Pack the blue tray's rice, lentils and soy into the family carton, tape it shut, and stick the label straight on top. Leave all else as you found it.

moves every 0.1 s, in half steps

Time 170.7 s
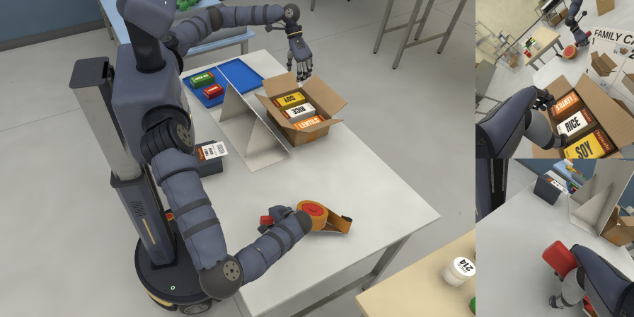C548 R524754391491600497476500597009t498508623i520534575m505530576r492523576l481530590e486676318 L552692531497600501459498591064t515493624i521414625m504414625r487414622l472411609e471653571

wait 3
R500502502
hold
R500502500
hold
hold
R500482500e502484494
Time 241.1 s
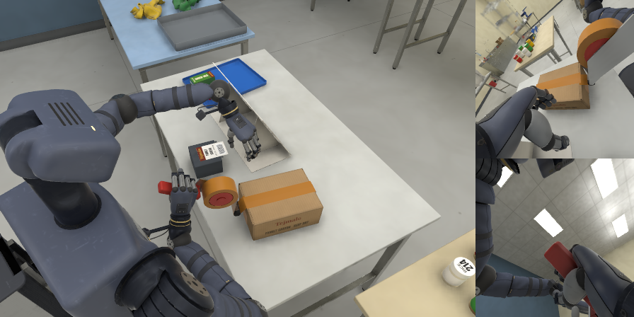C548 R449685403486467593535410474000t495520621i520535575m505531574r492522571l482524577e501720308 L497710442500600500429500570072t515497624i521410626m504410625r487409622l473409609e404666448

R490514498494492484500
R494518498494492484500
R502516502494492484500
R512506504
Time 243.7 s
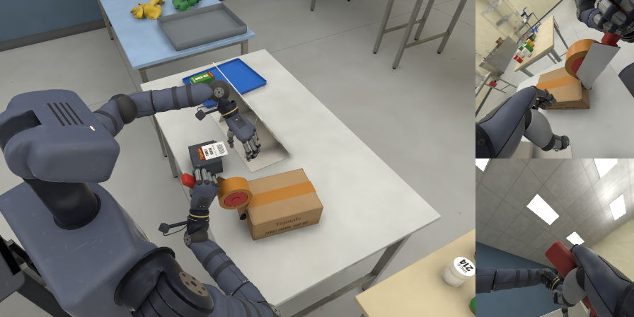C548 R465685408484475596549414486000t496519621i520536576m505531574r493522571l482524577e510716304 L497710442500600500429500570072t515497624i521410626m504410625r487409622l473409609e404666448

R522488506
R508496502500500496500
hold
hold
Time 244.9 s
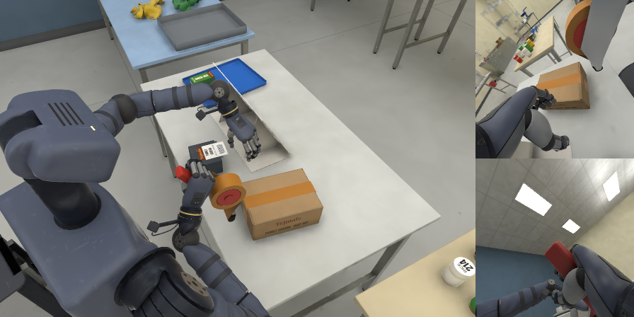C548 R462665396476479595564423499000t496519621i520536576m505531574r492522571l482524577e512716296 L497710442500600500429500570072t515497624i521410626m504410625r487409622l473409609e404666448

R511438462494486512500
R505458472496490508500
R502478486
R502492496498498500500
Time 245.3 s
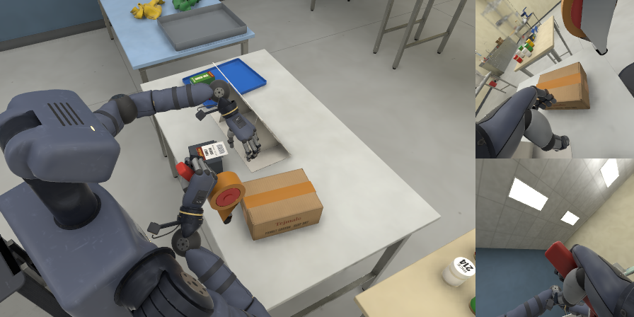C548 R464655389470480593569428507000t496519621i520536576m505531574r492522571l482524577e514715293 L497710442500600500429500570072t515497624i521410626m504410625r487409622l473409609e404666448

hold
hold
R518500518500506502500
R541500537498510504500
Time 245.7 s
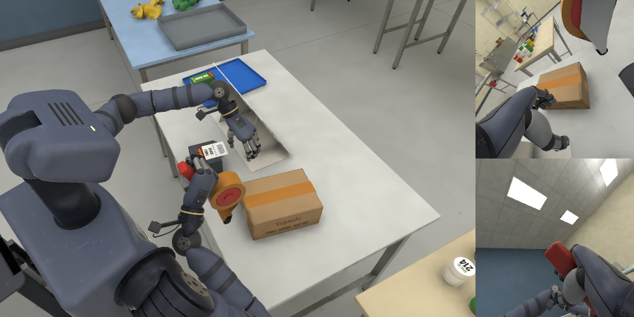C548 R466655391471479594571429506000t496519621i520536576m505531574r492522571l482524577e514715293 L497710441500600500429500570072t515497624i521410626m504410625r487409622l473409609e404666448

R559502557496512506500e509494530
R571504567494514508500e509490538
R575504570492516510500e505492542
R575504568492516510500e503490542
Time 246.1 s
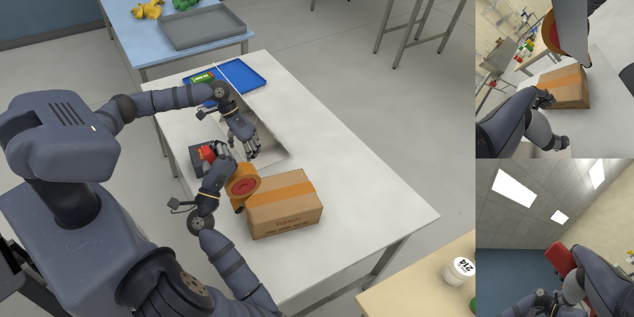C548 R481656405482481596576435501000t495519621i520536576m505531574r492522571l482524577e515714301 L497710442500600500428500570072t515497624i521410626m504410625r487409622l473409609e404666448

R579508564494514510500e509488534
R585512556494510510500e514484522
R585518542494506510500e520484508
R577524530494504508500e520486498
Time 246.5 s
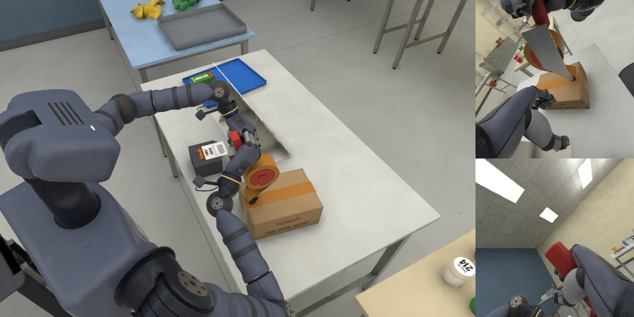C548 R499659418491483598581442497000t495519621i520536576m505531574r492522571l482524577e518711305 L497710442500600500428500570072t515497624i521410626m504410625r487409622l473409609e404666448

R544530515496502504500e510494492
R512532504e498502490
R496522498e496504492
R498510500496500500500e498502498
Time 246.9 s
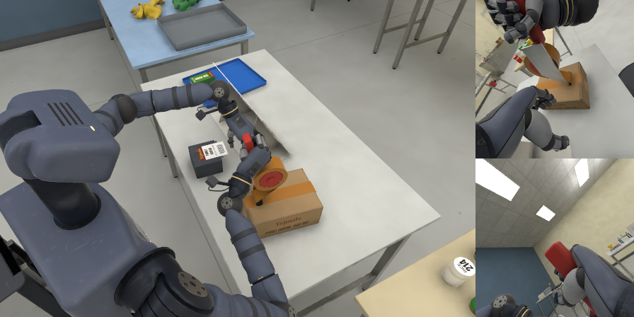C548 R505664419492483598582443497000t495519621i520536576m505531575r492522572l482524577e518711304 L496709441500600500429500570072t515497624i521410626m504410625r487409622l473409609e404666448

Re500502498
hold
R498508500
R478510492502500496500
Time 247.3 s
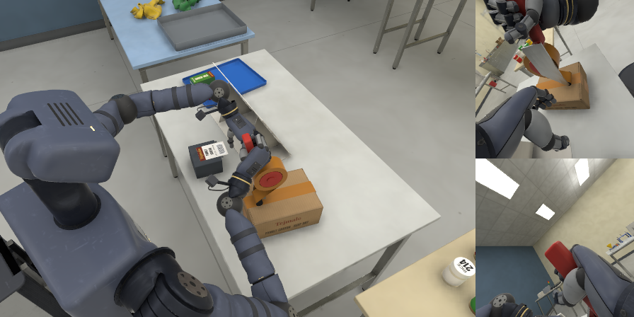C548 R505664420492485598583444498000t495520621i520536576m505531575r493522572l482524577e518711304 L497710442500600500428500570072t515497624i521410626m504410625r487409622l473409609e404666448

R458510487504500490500
R446510485502500488500e484512498
R442510483502500488500e482512500
R438508481504500486500e480512500
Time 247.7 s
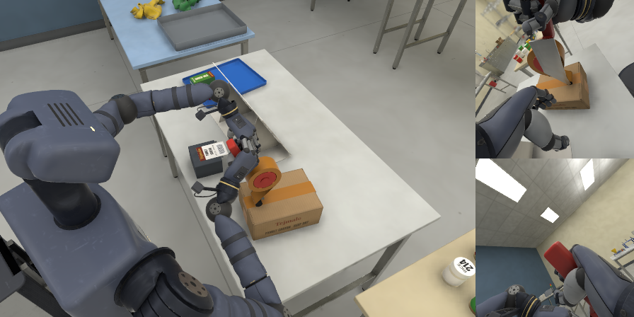C548 R494666416491484598578438497000t493520620i520535575m505531575r492522572l482524577e515713304 L497710442500600500429500570072t515497624i521410626m504410625r487409622l473409609e404666448

R430508481506498484500t499504500e478512500
R418510478506498482500t500504500e476514502
R409518474508500480500e474514503
R405520474508500476500e474514505
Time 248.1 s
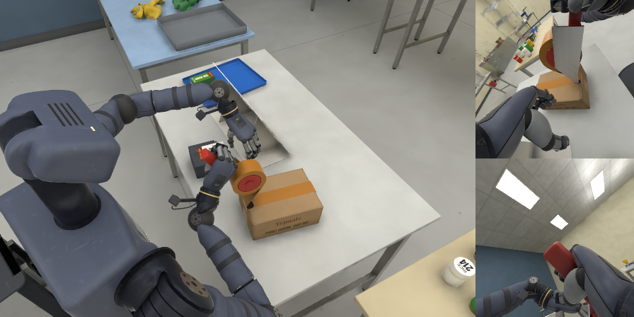C548 R477668411488481597569428494000t493520621i520535575m505531574r492523572l482524577e510716304 L497710442500600500429500570072t515497624i521410626m504410625r487409622l473409609e404666448

R407520474507498474500e476510506
R413524476509500472500e484506506
R422534478509500468500e492502506
R432544481509498466500
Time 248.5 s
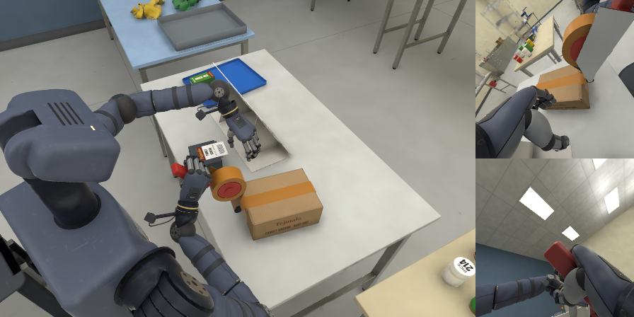C548 R458675406484477596553416489000t493520621i520535575m505531574r492523572l482524577e505719305 L497710442500600500429500570072t515497624i521410626m504410625r487409622l473409609e404666448

R442552485509498464500
R448554487509500464500
R454550489507500466500
R480538494505498474500
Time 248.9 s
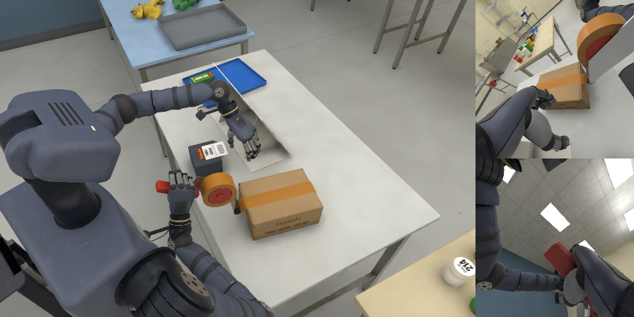C548 R445686403479475595531407483000t494520621i520535575m505531574r492523572l482524577e505718307 L497710442500600500429500570072t515497624i521410626m504410625r487409622l473409609e404666448

R508526502504498482500
R524512508500500488500
R526498507
R524490506500500496500
